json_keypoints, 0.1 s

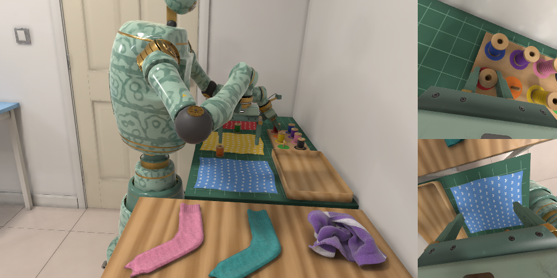R 341 -250 163, 1 0 -100, -100 0 -1, 110. L 574 282 40, 57 8 -82, 14 -99 0, 34. Base. Camera 270 -1186 521, -3 93 -36, 100 5 4
{"right": {"points": [339.9, -250.4, 283.2, 405.6, -250.0, 163.6, 275.6, -250.4, 162.8]}, "left": {"points": [505.9, 272.9, 138.0, 578.0, 255.9, 39.8, 570.5, 308.9, 39.8]}, "base": [0.0, 0.0, 0.000]}

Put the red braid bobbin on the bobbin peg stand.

{"left": {"points": [506.5, 273.0, 137.6, 579.5, 248.1, 39.4, 569.8, 316.7, 39.2]}, "base": [-0.1, 0.0, 0.000]}
